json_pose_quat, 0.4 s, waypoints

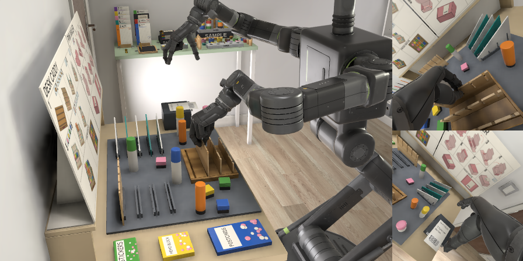R 474 -312 280, 0 0 -100, 98 18 0, 96, tips 15 -12 123, 24 105 124, 6 106 125, -10 40 66, -21 39 60. L 472 17 96, 8 2 -100, -100 -3 -9, 0, tips 15 -40 124, 24 -54 125, 7 -54 125, -10 -43 56, -22 -41 51. Base. Camera 693 1106 676, -17 -88 -44, -98 19 -2
{"right": {"position": [0.474, -0.312, 0.280], "rotation": [0.002, -0.641, -0.767, 0.001], "gripper": 0.096, "thumb": [0.015, -0.012, 0.123], "index": [0.024, 0.105, 0.124], "middle": [0.006, 0.106, 0.125], "ring": [-0.010, 0.040, 0.066], "little": [-0.021, 0.039, 0.060]}, "left": {"position": [0.472, 0.017, 0.096], "rotation": [0.038, -0.717, 0.695, -0.022], "gripper": 0.000, "thumb": [0.015, -0.040, 0.124], "index": [0.024, -0.054, 0.125], "middle": [0.007, -0.054, 0.125], "ring": [-0.010, -0.043, 0.056], "little": [-0.022, -0.041, 0.051]}, "base": [0.000, 0.000, 0.000]}

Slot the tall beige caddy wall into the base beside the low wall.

{"right": {"rotation": [0.001, -0.641, -0.767, 0.001], "ring": [-0.010, 0.040, 0.067], "little": [-0.021, 0.038, 0.060]}, "left": {"position": [0.471, 0.019, 0.089], "rotation": [0.029, -0.718, 0.695, -0.030], "thumb": [0.020, -0.059, 0.117], "index": [0.022, -0.044, 0.121], "middle": [0.006, -0.046, 0.121], "ring": [-0.011, -0.042, 0.056], "little": [-0.021, -0.041, 0.052]}}
